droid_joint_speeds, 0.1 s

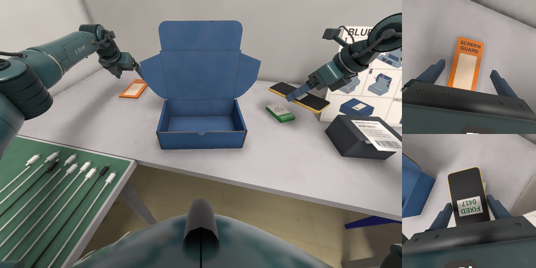R joints 113 66 -105 96 -76 64 -7, 541 -307 117, 42 31 -85, 60 -80 0, 79. L joints 95 21 -97 26 -82 58 -3, 760 307 73, 55 -6 -83, -11 -99 0, 105. Torso joints 234. Base. Head 0 45. Camera 111 0 364, 71 0 -71, 0 -100 0

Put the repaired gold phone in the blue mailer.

[-0.09, 0.14, 0.19, 0.35, 0.46, 0.21, -0.89, 0.33, 0.00, 0.01, 0.00, 0.01, 0.00, 0.00, 0.01, 0.04, 0.000, 0.000, 0.000, 0.00, 0.00, 0.00]
